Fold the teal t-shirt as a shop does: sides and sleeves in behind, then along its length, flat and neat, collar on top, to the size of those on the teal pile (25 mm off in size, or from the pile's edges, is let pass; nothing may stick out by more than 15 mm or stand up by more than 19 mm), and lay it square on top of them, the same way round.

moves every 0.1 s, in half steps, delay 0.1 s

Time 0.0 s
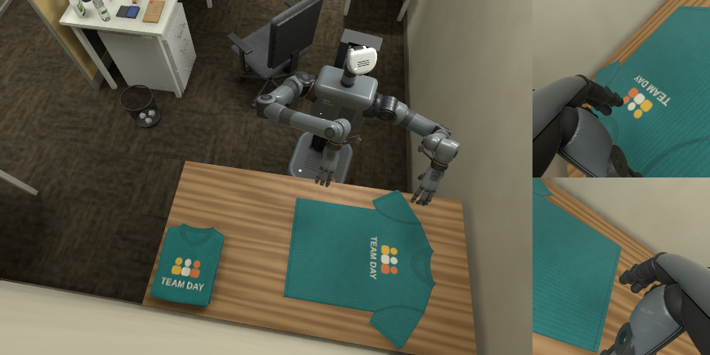C566 R565819397499600500465500406096t517487622i529606624m506607625r482607621e497788463 L664823380501600499534500594096t517513622i529394623m506393625r482393621e710837458

hold
R497500501500502500500
R490498503500504500500
R480496508500508500500
R470494513500512500500
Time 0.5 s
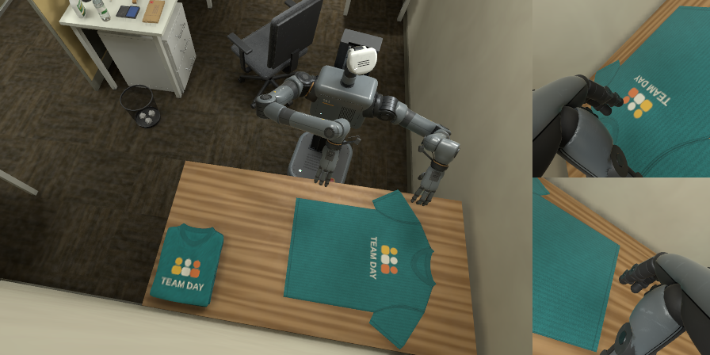C566 R564819397499600500463500407096t517487622i529606624m506607625r482607621e497788463 L664823379501600499534500594096t517513622i529394623m506393625r482393621e710837458

R460492516500516500500
R454490517500520500500
R444488520500524500500
R439488523500528500500e477480536
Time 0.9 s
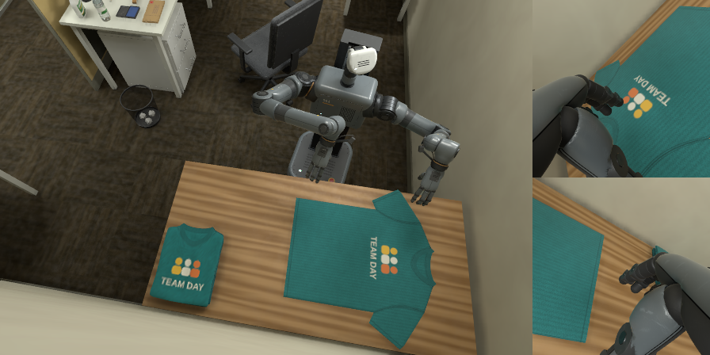C566 R555817401500600499451499413096t517487622i529606624m506607625r482607621e493787467 L664823380501600499534500594096t517513622i529394623m506393625r482393621e710837458

R434488523502530501500e476472543
R432484525502530501500e479468548
R431486527500530500500e481472548
R431486527500530500500e483472549
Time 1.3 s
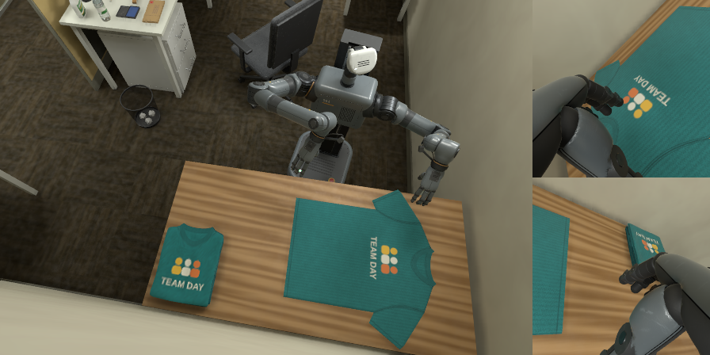C566 R540814406500600500433500426096t517487622i529606623m506607625r482607621e487782476 L664823380501600499534500594096t517513622i529394623m506393625r482393621e710837458

R432486525502530501500e484476545
R434486523502528501500e485484541
R439488523500526500500e490484539
R444488520499524502500e492486535
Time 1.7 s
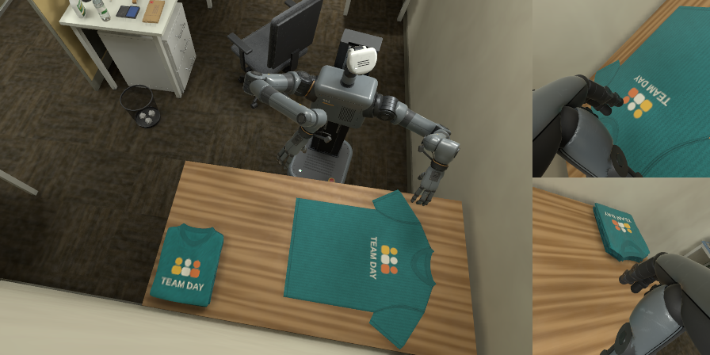C566 R526811412500600500418500442096t517487622i529606623m506607625r482607621e483777486 L664823380501600499534500594096t517513622i529394623m506393625r482393621e710837458

R451490519500522500500
R459492515502518501500
R469494510502514501500e500490519
R481496506500508500500e503486516
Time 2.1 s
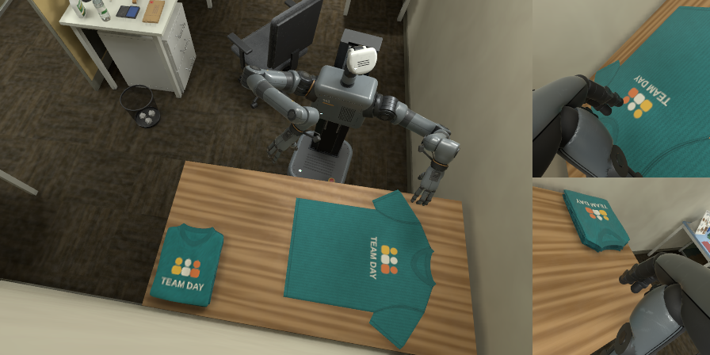C566 R515809415500600500410500456096t517487622i529606623m506607625r482607621e481776493 L664823380501600499534500594096t517513622i529394623m506393625r482393621e710837458

R490496505499504502500e500492511
Re501496503
hold
hold
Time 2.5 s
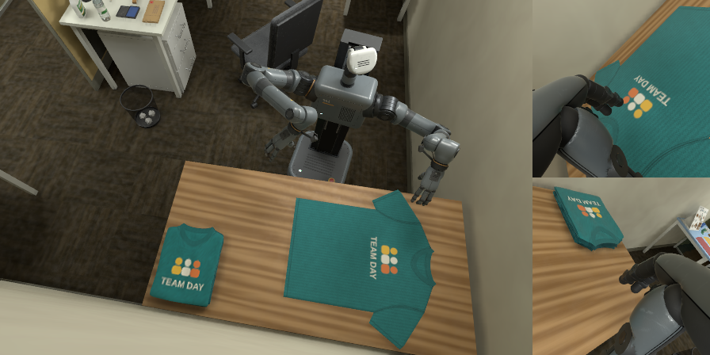C566 R514809416499600500409499458096t517487622i529606623m506607625r482607621e482774495 L664823380501600499534500594096t517513622i529394623m506393625r482393621e710837458

B501500501
R500500500 B510500509
B525500521
R499504491 B541501535
L500506489 B550502543
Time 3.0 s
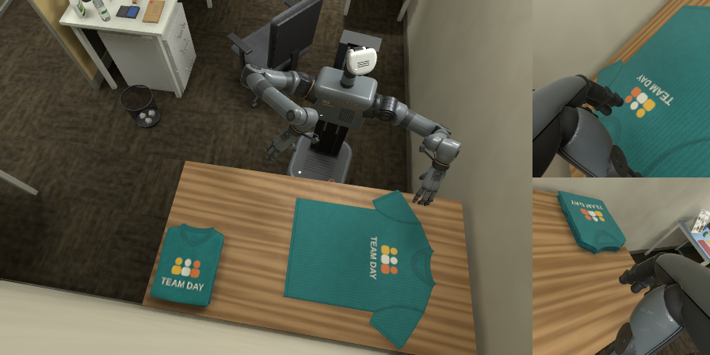C566 R515808411499600499410499456096t517487622i529606623m506607625r482607621e481774488 L666822378501600499532501595096t517513622i529394623m506393625r482393621e710837456

R501504490 B553502546
B549502540
L502498505 B538501531
B523501519
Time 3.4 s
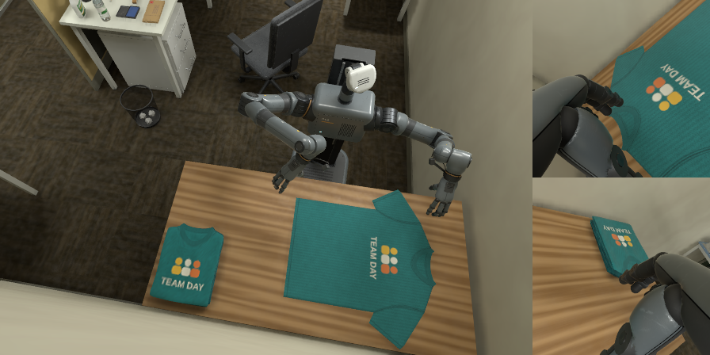C566 R523809378499600500417499445096t517487622i529606623m506607625r482607621e480774452 L678824365501600500519500598096t517513622i529394623m506393625r482393621e711837450

R497496508 L498496506
hold
hold
R499500502
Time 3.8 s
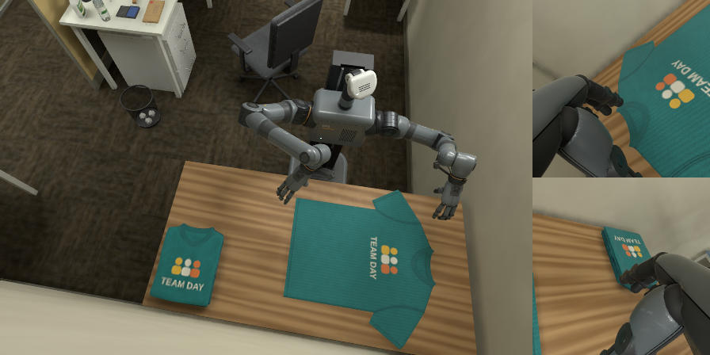C566 R526809370499600500419499442096t517487622i529606623m506607625r482607621e480774442 L681823363501600500516500599096t517513622i529394623m506393625r482393621e711837449

hold
hold
hold
hold
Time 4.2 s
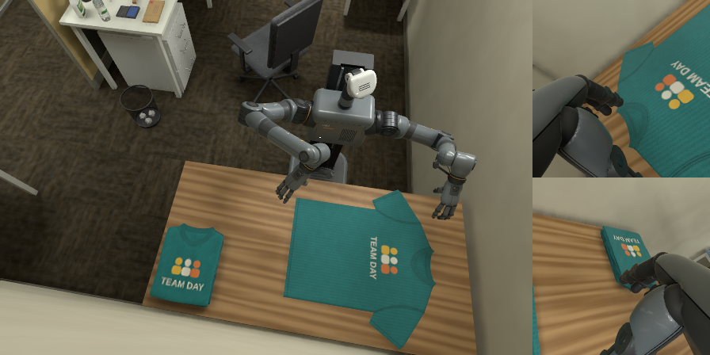C566 R526809370499600500419499442096t517487622i529606623m506607625r482607621e480774443 L681823363501600500516500599096t517513622i529394623m506393625r482393621e711837448

hold
hold
R501508498500498500500t500504501i500496501m500496500r500496500 L501506496t500496501i500504501m500504500r500505500
R503516499500494500500t500509502i499491501m500490500r501490500 L501512496t500491502i499509501m500510500r501510500
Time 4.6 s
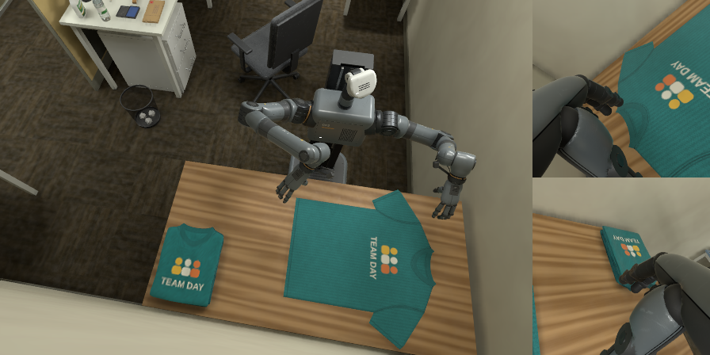C566 R526809371499600500419499442096t517487622i529606623m506607625r482607621e480774443 L681823363501600500516500599096t517513622i529394623m506393625r482393621e711837448

R504530499500490500500t500510501i499489501m500488500r501488500 L503524491t500490501i499511501m500512500r501512500
R509544499500486500500t500512500i499488500m500488500r501489500 L505536485t500488500i499512500m500512500r501512500
R512560496500480500500t500511500i499489500m500488500r501489500 L509548480t500488500i499511500m500511500r501511500
R513572494500476500500t500505500i500498500m500498500r501494500 L511556476t500495500i500503500m500502500r501506500
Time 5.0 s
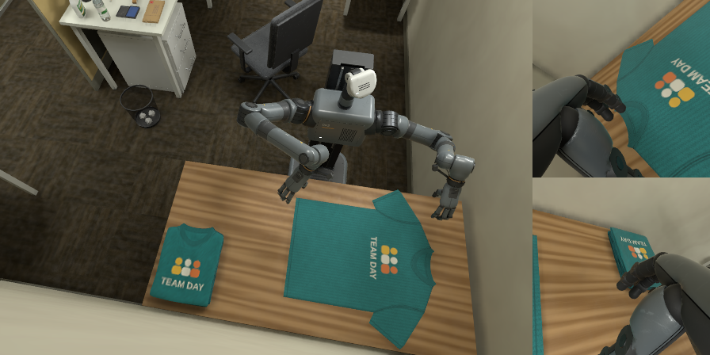C566 R527815370499600500423499436078t517499624i528593625m506594625r483594621e478776443 L682828361501600500516500599078t517501624i528407625m506406625r483406621e711839450

R513578494500474500500t500516500i499491500m500494500r500496500 L511562474t500484500i499509500m500506500r500503500
R515580495501472498500t500503500i500499500m500499500 L509564474t500498500i500501500m500501500r500501500
R515582495499472497500t500512500i500493500m500495500 L511564474t500489500i500506500m500504500r500501500
R515582495498474499500t500495500i500502500m500499500 L511564474t500505500i500498500m500501500
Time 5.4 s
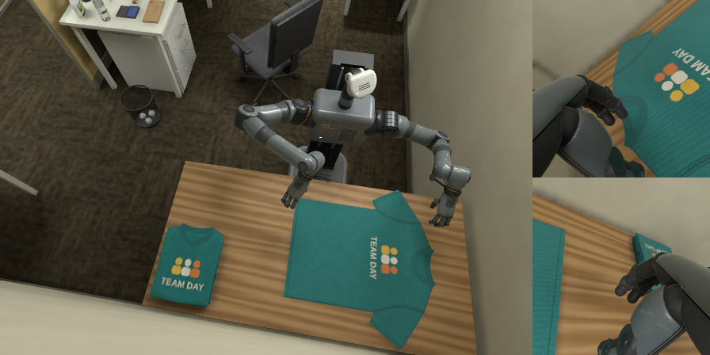C566 R530832369499600500437500422057t517512624i527584625m506587625r484587621e475782443 L684841355501600500516500599057t517488624i527416625m506413625r484413621e710843452

R515582495500474500500e491520497 L509566474
R515580495500472500500e493518495 L509564474
R515582495500472500500 L511564474500500500500
R515580495501474498500 L511564474
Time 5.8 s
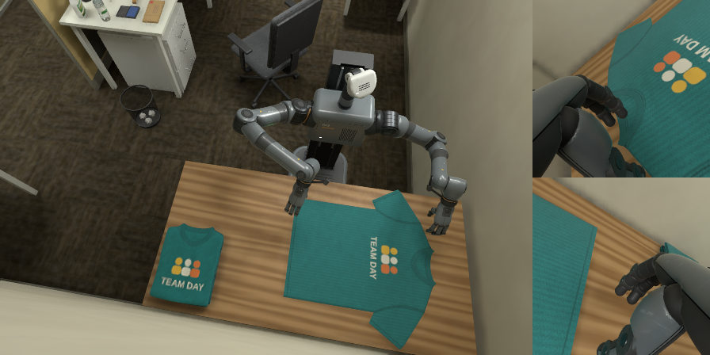C566 R534850368499600500455500411061t517508624i527586625m506586625r484587621e473787442 L687855350501600500516500599061t517492624i527414625m506414625r484413621e708846453

R515578495499474497500 L509562474
R512576496498474499500 L509560474
R511564498500478500500 L509550480500502500500
R510552497500484500500 L508540484
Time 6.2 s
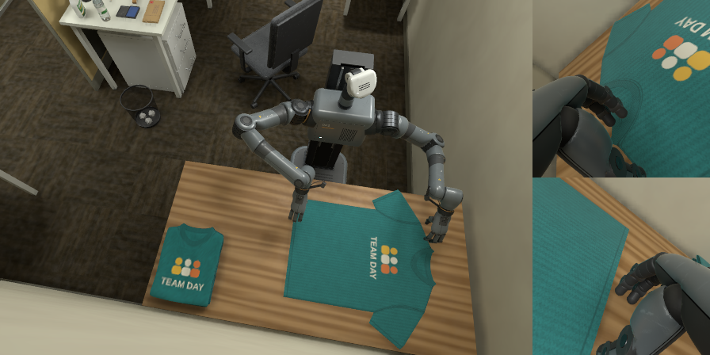C566 R537867367500600500474500404062t517507624i527586625m506586625r484587621e472793439 L689869344500600500516500599062t517493624i527414625m506414625r484413621e707850452

R505534498498488499500 L504528489
R503520499 L503516492
R502508501500498500500 L501506498
R502504501
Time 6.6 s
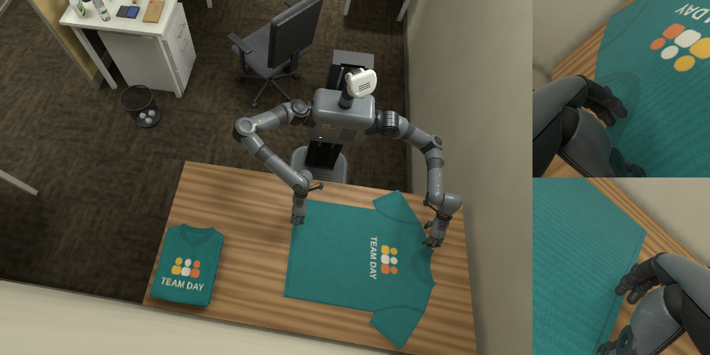C566 R538875366500600500483500401062t517507624i527586625m506586625r484587621e472797437 L690876341500600501517499599062t517493624i527414625m506414625r484413621e706851451

R500500500
hold
hold
hold
R500510500 L500510500
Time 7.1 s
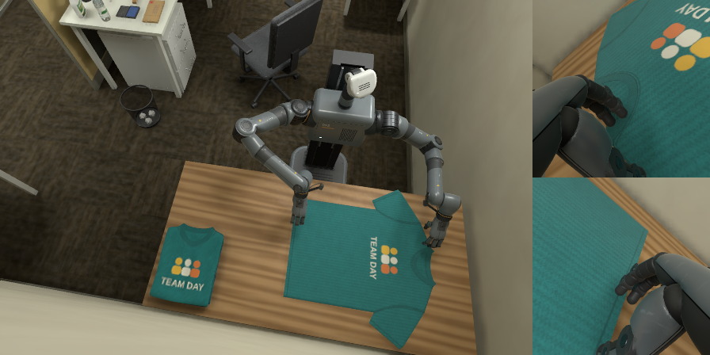C566 R538876366500600500483500401062t517507624i527586625m506586625r484587621e472797437 L690876341500600500517499599062t517493624i527414625m506414625r484413621e706851451

R500522500 L500522500
R502532501500498500500 L497532501
R502536501 L497536501
R500532500e506508489 L497532501497500501500
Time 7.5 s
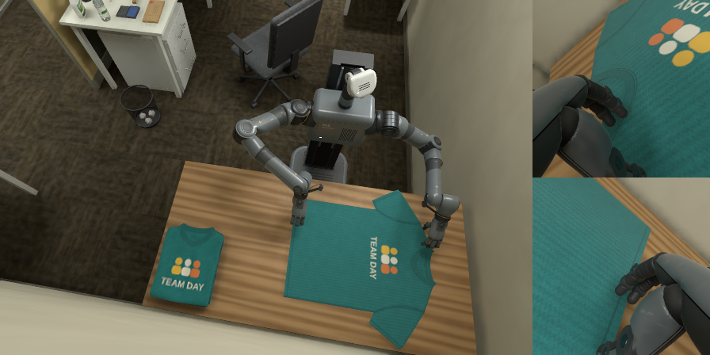C566 R539880366500600500484500401062t517507624i527586625m506586625r484587621e473799436 L690880341500600501517499599062t517493624i527414625m506414625r484413621e705853451

R500524500 L499524502
R501512498 L499514502
R500504500
hold
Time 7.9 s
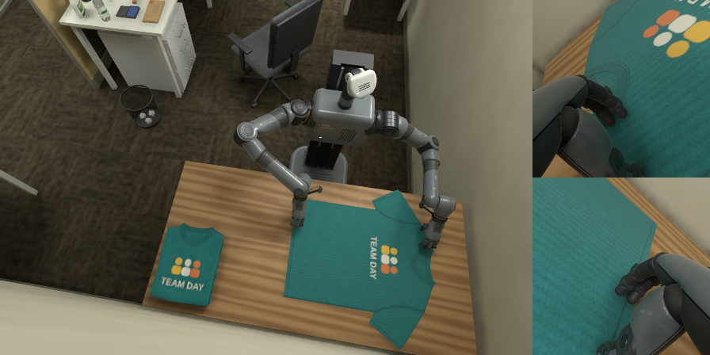C566 R539885366500600500484500401062t517507624i527586625m506586625r484587621e473800434 L690885341500600499517501599062t517493624i527414625m506414625r484413621e704855453

hold
R500500500 L500500500
R500502500 L500502500
R500506500 L500504500
R500508500 L500506500
R500506500 L500508500
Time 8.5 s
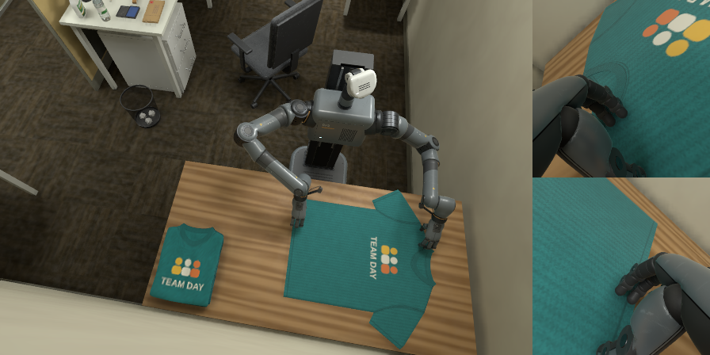C566 R539886366500600500484500401062t517507624i527586625m506586625r484587621e474800434 L690886341500600499517501599062t517493624i527414625m506414625r484413621e704855453

R500506500 L500508500
R500506500 L500506500
R500506500 L500506500
R500506500 L500508500
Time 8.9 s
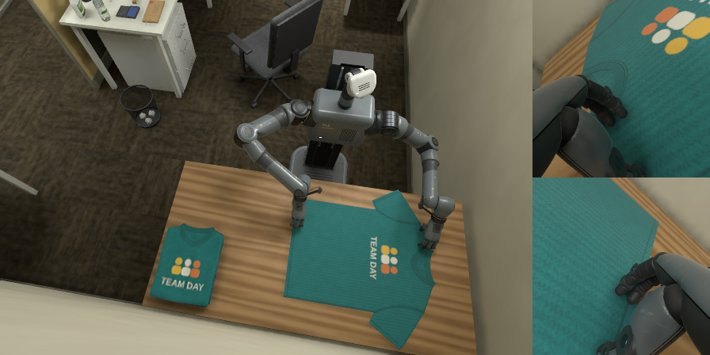C566 R539887366500600500484500401062t517507624i527586625m506586625r484587621e474801433 L690887341500600499517501599062t517493624i527414625m506414624r484413621e704856453

R500508500
R500508500
R501506498
R501506498
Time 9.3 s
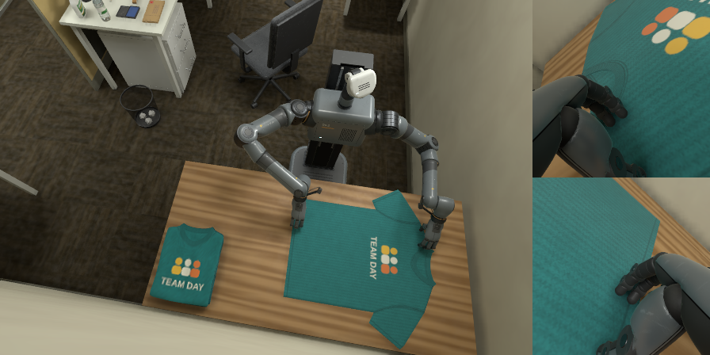C566 R539889367500600500484500401062t517507624i527586625m506586625r484587621e474802433 L690887341500600499517501599062t517493624i527414625m506414624r484413621e704856453

R500506500m500501500 Li500499500
R500506500
Lm500499501
hold
Rt500503500i500498500m500498501r500497500 Lt500497500i500502500m500502501r500503500
Rt500505500i500496500m500495500r500495500 Lt500495500i500504500m500505500r500505500
L500510500i500504500
R502508501t500505500i500496500m500495500r500495500 Lt500496500i500505500m500505500r500505500
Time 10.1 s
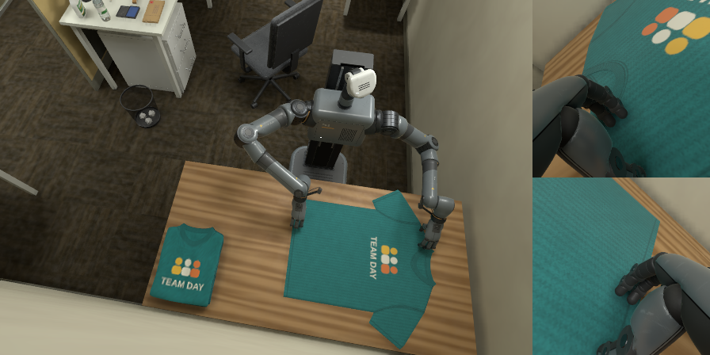C566 R539889366500600500484499401060t517508624i527585625m506584625r484584621e474802433 L690887341500600499517501599060t517491624i527416625m506415625r484416621e704856453

Ri500495500m500495500r500495500 L499508502t500496500i500505500m500505500r500505500
Rt500504500m500495500r500495500 Lt500496500i500505500m500505500r500505500
Rt500504500i500495500m500495500r500495500 Lt500496500i500505500m500505500r500505500
Rt501505500i500495500m500495500r500495500 Lt500495500i500505500m500505500r500505500
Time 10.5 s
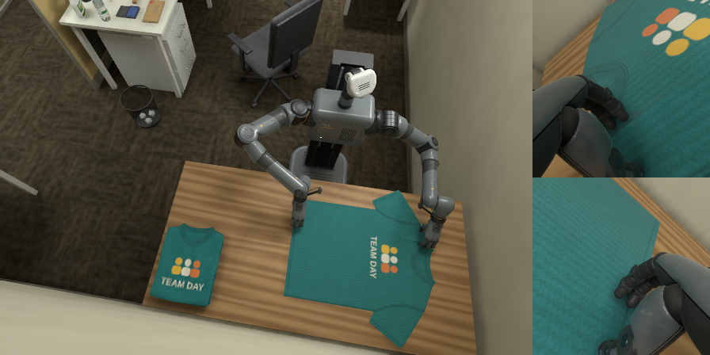C566 R539889366500600500484500401053t516511624i527581625m506579624r485578621e474802433 L690887341500600499517501599052t517489624i527420625m506420625r485422621e704856453

Ri500495500m500495500r500495500 Li499505500m500505500r500505500
Rt500505500i499495500m500495500r500495500 Lt500495500i499505500m500505500r500505500
R497506501t500505500i499494500m500495500r500495500 Lt500495500i499506500m500505500r500505500
Rt500505500i499494500m500495500r500495500 Lt500495500i499506500m500505500r500505500
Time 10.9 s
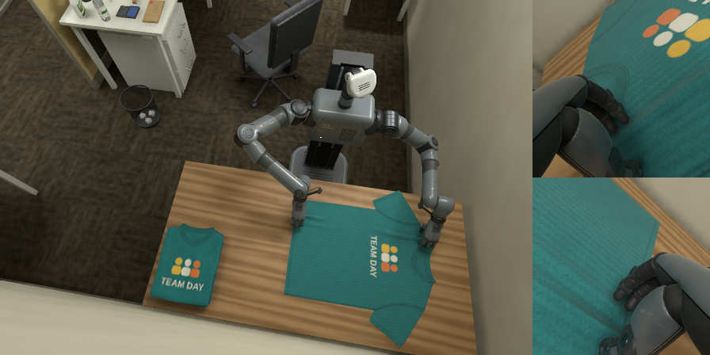C566 R539889366500600500484500401045t517514624i526576625m506573624r485572621e474802433 L690887341500600499517501599044t516486624i526425625m506426625r485428621e704856453

R500508500t500505500i499494500m500495500r500495500 Lt500495500i499506500m500505500r500505500
R500508500t500505500i499494500m500495500r500495500 Lt500495500i499507500m500505500r500505500
Rt500506500i499493500m500495500r500495500 Lt500494500i499507500m500505500r500505500
Rt500506500i499493500m500495500r500494500 Lt500494500i499507499m500505500r500505500
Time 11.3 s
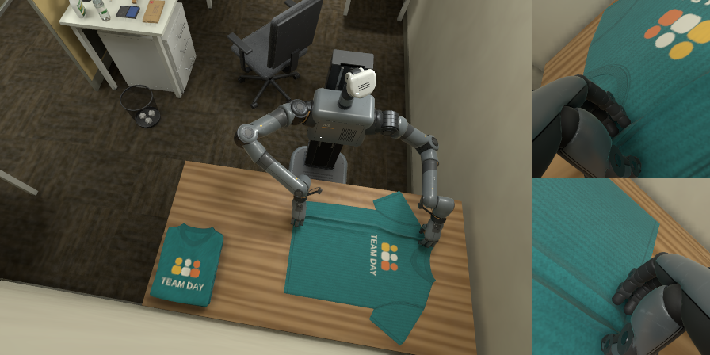C566 R539889366500600499484499401035t516518624i526570625m506568625r486566621e474802433 L690887341500600499517501599034t516481624i526431625m506431625r486435621e704856453

Rt500506500i499493499m500495500r500494500 Lt500494500i499508499m500505500r500505500
Rt500506500i499492499m500495500r501494500 Lt501494500i499507500m500505500r500505500
Rt501507500i499493500m500495500r501494500 Lt501493500m500505500r500505500
R498506499t501508500m500495500r501494500 Lt500493500i499506500m500505500r500506500
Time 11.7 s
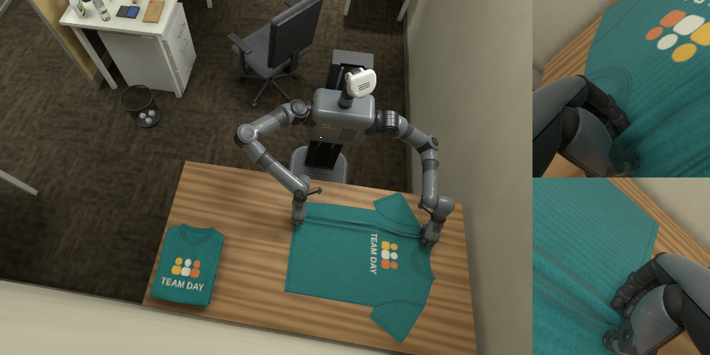C566 R539889366500600500484500401023t516523624i525562625m506562625r486558621e474802433 L690887341500600499517501599021t516476624i525439625m506438625r486441621e704856453

R498508499t501508500i499493500m500495500r501494500 Lt500493499i499508499m500505500r501506500
Rt500508499i499492499m500495500r501494499 Lt500493499i499508499m500505500r501506500
Rt500508499i499492499m500495500r500495499 Lt500493499i499507499m500505500r501506500
Rt500508500i499492499m500494500 Lt500494500i499507499m500505500
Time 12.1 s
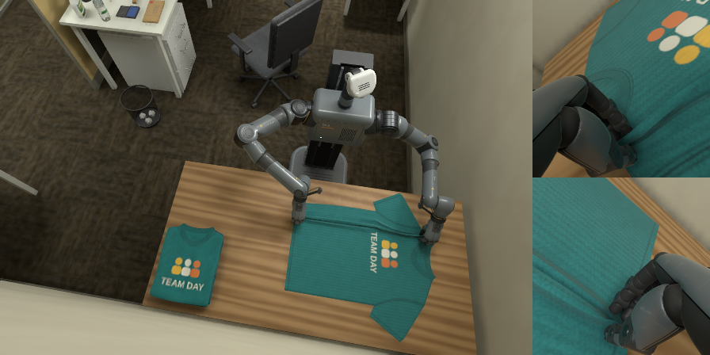C566 R539889366500600500484500401010t517530624i524556626m506556625r487551621e474802433 L690887341500600499517501599008t517469624i524445625m506443625r487448621e704856453

Rt500507500m500494500 Lt500494500m500506500
Rt500504499i500496499m500496499 Lt500499499i500502499m500506499
R498508499t502518494i499490496m500494497 Lt500495499i500504499m500502499
Rt503531488i499484493m500491495 Lt502482494i499511496m500504497
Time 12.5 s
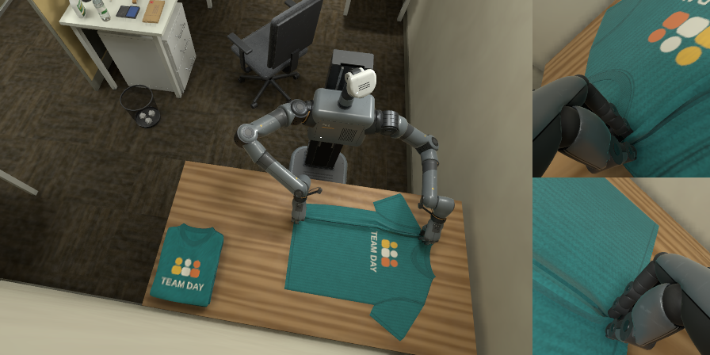C566 R539889366500600500484500401002t517532625i524550625m506551626r487548620e474802433 L690887341500600499517501599004t517468625i524448625m506448625r487452622e704856453

R499506502t505539482i498478489m500489494 L502508501t503470489i499518493m500507496
R499506502 Lt505462483i498522489m500510494
Lt505463483
R498508499
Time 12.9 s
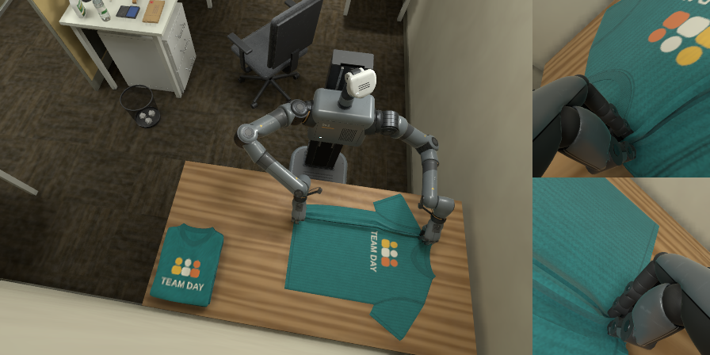C566 R539889366500600500484500401000t516535624i524550625m506550625r487548620e474802433 L690887341500600499517501599002t516466624i524448625m506448625r487451622e704856453

Lr500502499
hold
hold
hold
L500510500
hold
hold
hold
hold
L503508499
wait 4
L500510500
hold
hold
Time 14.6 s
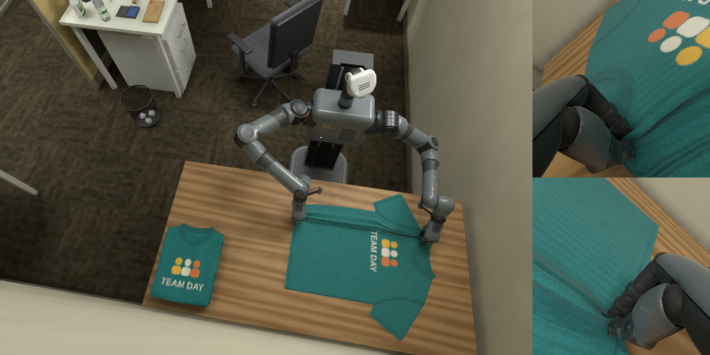C566 R539889366500600500484500401000t516536624i524550625m506550625r487548620e474802433 L690887341500600499517501599001t516465624i524447626m506447625r487451622e704856453

hold
L502508501
hold
hold
hold
L501510498
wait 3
R498502499 L503502499
R498494499 L501494498
R499478497 L501478496
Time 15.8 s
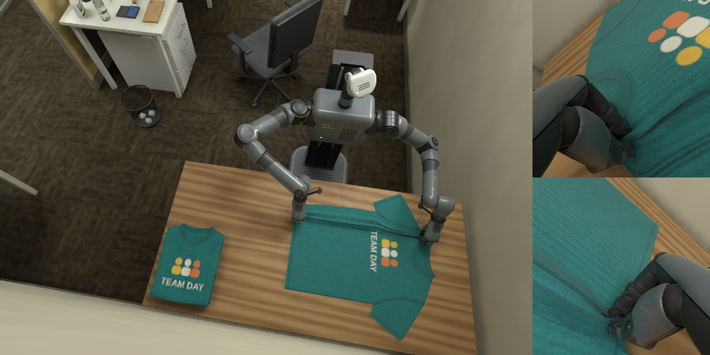C566 R539889366500600500484500401000t516536624i524550625m506551625r487548620e474802433 L690887341500600499517501599001t516465624i524447626m506447625r487451622e704856453

R499462497 L501462496
R497452497 L501450498
R497448497 L499448496
R497446497501502498500 L500448494
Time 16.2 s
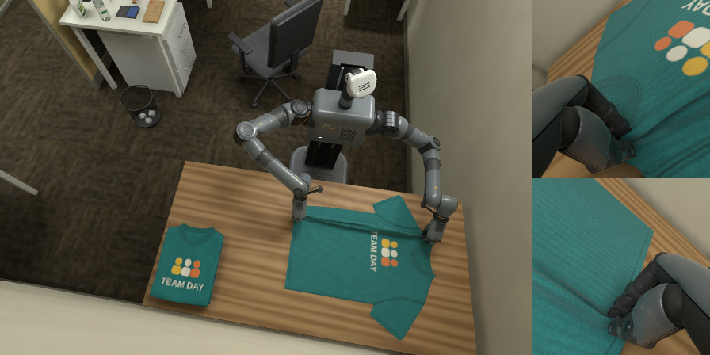C566 R539882366500600500484500401000t516536624i524550625m506551625r487548620e473799435 L690880340500600499517501599001t516465624i524447626m506447625r487451622e705853451

R499446496 L502448494503498499500
R499448497 L501446496
R497448497 L499448496
R497450497 L499450496
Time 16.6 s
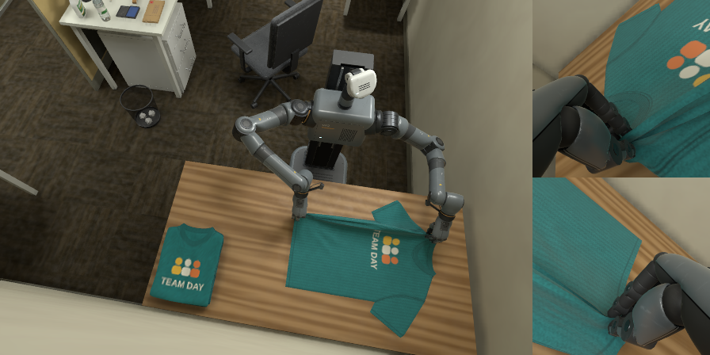C566 R538870365500600500483500401000t516536624i524550625m506551625r487548620e472795439 L690868339500600500516500599001t516465624i524447626m506447625r487451622e707849448

R499456497 L501456496
R499468497 L501468496
R499480497 L501480498
hold
